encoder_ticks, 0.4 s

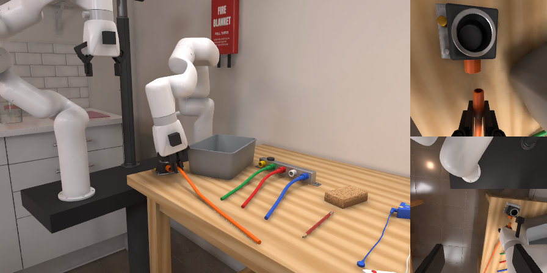R joints 55 -54 -13 119 -12 114 -138, 227 -280 362, 0 0 -100, 0 100 0, 89. L joints 57 26 2 96 -12 66 -132, 376 -119 58, 8 21 -97, 29 93 22, 12. Camera 1137 -766 372, -68 70 -21, 72 70 0
2670,1432,1895,3400,1912,3346,476,89,2697,2344,2072,3144,1910,2801,541,12

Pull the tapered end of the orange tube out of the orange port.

2670,1432,1895,3400,1912,3346,476,89,2639,2203,2100,3176,2002,2812,466,0
